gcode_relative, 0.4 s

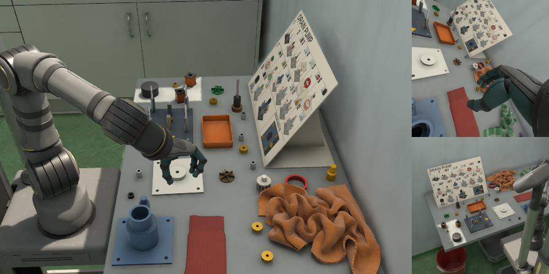R 371 -109 181, 0 -1 -100, 87 49 0, 41, tips 13 13 104, 18 66 105, 3 66 105. Base. Camera 410 -754 809, 1 77 -63, 100 -3 -1

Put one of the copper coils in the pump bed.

G91 G1 X35.2 Y88.0 Z1.3 A0.1 B-0.2 C11.3 S41.8
